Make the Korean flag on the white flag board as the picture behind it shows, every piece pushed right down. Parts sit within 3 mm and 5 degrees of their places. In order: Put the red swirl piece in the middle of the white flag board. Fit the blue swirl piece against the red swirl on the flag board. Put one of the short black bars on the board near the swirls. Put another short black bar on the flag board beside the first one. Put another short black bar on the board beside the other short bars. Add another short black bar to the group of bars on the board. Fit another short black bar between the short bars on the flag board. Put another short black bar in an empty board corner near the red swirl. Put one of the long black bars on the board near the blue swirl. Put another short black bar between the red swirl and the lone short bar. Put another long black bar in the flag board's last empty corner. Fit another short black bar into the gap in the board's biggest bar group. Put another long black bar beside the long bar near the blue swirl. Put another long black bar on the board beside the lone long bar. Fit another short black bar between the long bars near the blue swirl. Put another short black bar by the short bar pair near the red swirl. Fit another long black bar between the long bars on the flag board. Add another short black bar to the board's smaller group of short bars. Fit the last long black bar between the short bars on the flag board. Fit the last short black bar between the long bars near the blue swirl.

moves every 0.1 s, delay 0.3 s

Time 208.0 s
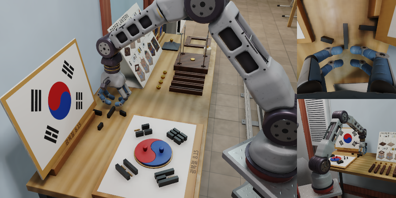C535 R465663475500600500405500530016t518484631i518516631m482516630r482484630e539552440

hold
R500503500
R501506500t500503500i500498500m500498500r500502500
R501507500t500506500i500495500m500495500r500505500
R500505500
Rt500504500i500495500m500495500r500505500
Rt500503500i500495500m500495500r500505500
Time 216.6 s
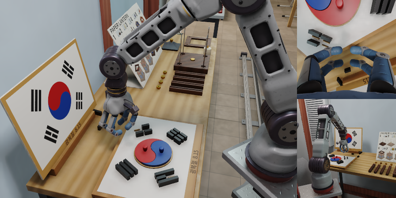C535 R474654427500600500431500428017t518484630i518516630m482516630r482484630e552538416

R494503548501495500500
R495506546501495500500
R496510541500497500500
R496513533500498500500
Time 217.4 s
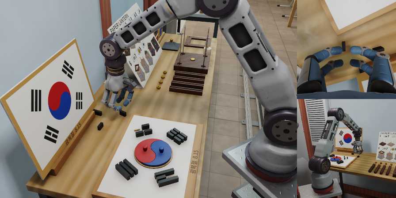C535 R470659464501600499440500420017t518484630i518516630m482516630r482484630e545546433

hold
hold
hold
hold
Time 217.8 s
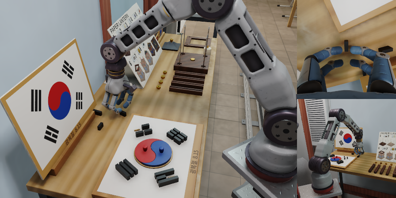C535 R469663466500600500440500420017t518484630i518516630m482516630r482484630e543547435

hold
R501504500
R501507499t500502500i500499500m500499500r500501500
R500507499t500505500i500495500m500495500r500505500
R500505500
Rt500504500i500495500r500505500
R500501500t500503500i500495500m500495500r500505500
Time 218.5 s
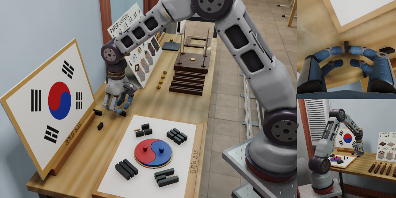C535 R470664466500600500440500420016t518484630i518516630m482516630r482484630e542548436

Rt500503500i500495500m500495500r500505500
Rt500503500i500495500r500505500
Rt500499500i500500499m500495500r500505500
Rt500501498i500497498m500499499r500501499
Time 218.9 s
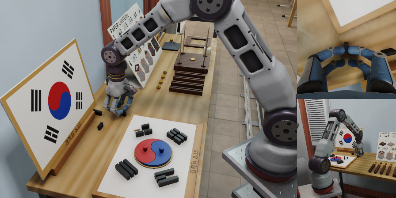C535 R470665466500600500440500420005t518489631i518511630m482511630r482490630e542548436

Rt500503497i500494496m500496497r500504497
hold
R500498500t500504498
R500493500m500496498
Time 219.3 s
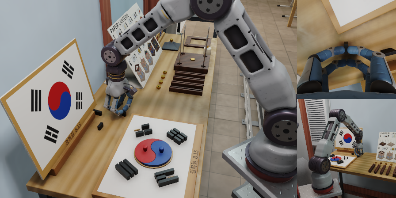C535 R470665466500600500440500420005t518489631i518510631m482507631r482493631e542548436

R502484496500495500500
R504478491500488500500
R509477481500479500500
R512482471500472500500
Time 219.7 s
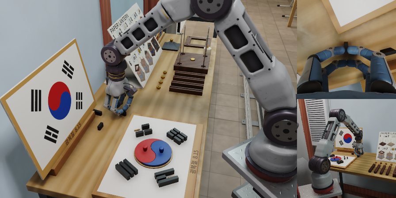C535 R470664466500600500440500420005t518489631i518510631m482506629r482494630e542548435

R515488465500468499500
R516495464500467499500
R516498463499467500500
R516500464499469500500
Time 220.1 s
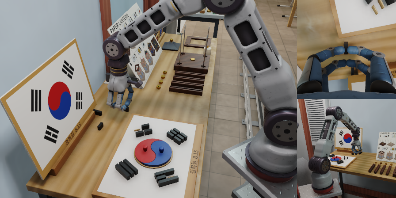C535 R473655458499600500465500406005t518489631i518510631m482506629r482494630e549542430

R514503468500474500500
R512505473500479500500
R509507481499488499500
R505508489499495499500
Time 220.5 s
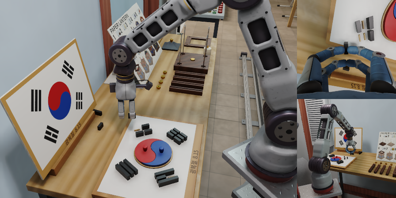C535 R480654442500600500513500401005t518489631i518510631m482506629r482494630e555537423

R502506495
R501503498
R500502500
hold
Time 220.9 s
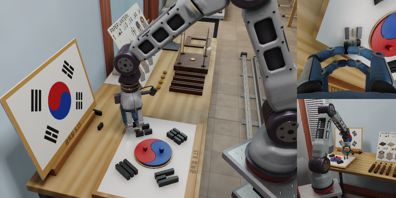C535 R484657434500600500533500405005t518489631i518510631m482506629r482494630e557536419

hold
hold
hold
R500501500
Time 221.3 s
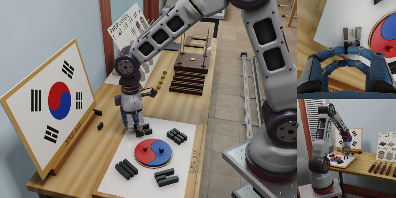C535 R484658433500600500533500406005t518489631i518510631m482506629r482494630e557536419

R500504500
R500506500
R500505500
R500504500
R500504500
R500504500
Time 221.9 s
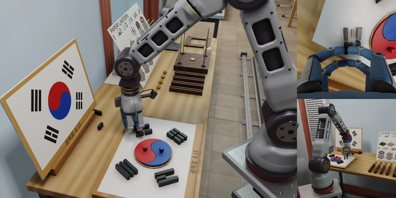C535 R484659433501600500533500406005t518489631i518510631m482506629r482494630e556537419

R500503500
hold
R500500500
hold
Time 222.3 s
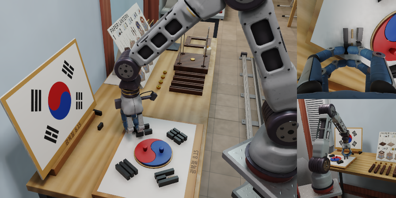C535 R484661433501600500533500406005t518489630i518510631m482506629r482494630e555537420

hold
hold
hold
hold
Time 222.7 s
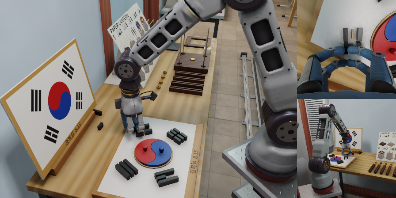C535 R484661433501600500533500406005t518489630i518510631m482506629r482494630e555537420

Rt500502499i500497499m500498499r500502499
R500499500t500500499i500499500m500499500r500501500
Rt500499500i500501500m500501500r500499500
R500500500
Rt500498501i500502500m500501500r500499500
Rt500496500i500505500m500506500r500493500
Rt500495500i500505500m500508500r500492500
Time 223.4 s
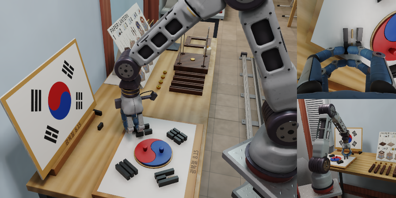C535 R484661433500600500533500406005t518489630i518510631m482507630r482493630e555537420

Rt500497500m500507501
R499496500
R497492503500501501500i500501500
R489489512500503502500m500501500
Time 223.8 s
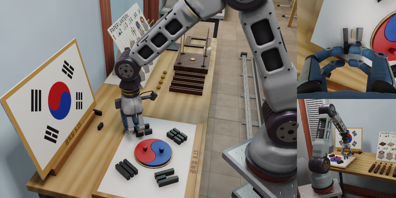C535 R484661433500600500533500406014t518485631i518514631m482513630r482487630e555537420

R479488523500506503500t500499500i500501500m500501500r500499501
R470491533499510504500t500496500i500504500m500504500r500496501
R465495538498513505500
R464500540499514506500r500497500
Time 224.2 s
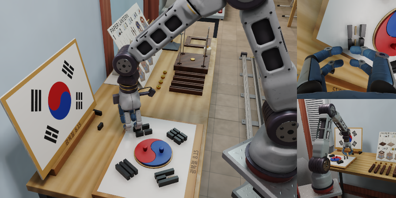C535 R481657437499600500530500405016t518484631i518516631m482515631r482485630e556537420

R464503539500513507500
R468508535500512506500
R474513529500510505500
R483516518500506504500
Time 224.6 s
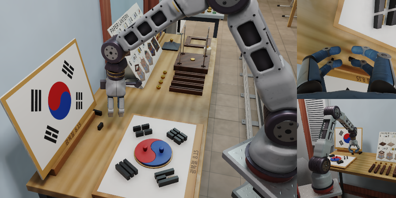C535 R466656453491600499512500401023t518480631i518519631m482519631r482481631e549542427

R491516509
R497510503501501501500
R499505501
R500501500
